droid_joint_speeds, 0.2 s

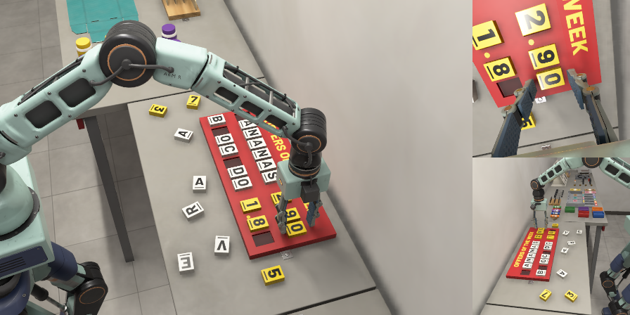R joints 7 54 -20 72 19 57 68, 614 -198 56, 1 -1 -100, 99 -13 1, 56. Torso joints 394. Base. Camera 208 -770 1007, 28 62 -73, 91 -41 0

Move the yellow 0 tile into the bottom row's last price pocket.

[0.01, 0.07, 0.02, 0.01, 0.02, -0.08, -0.01, 0.59, 0.000, 0.000, 0.000, 0.00]
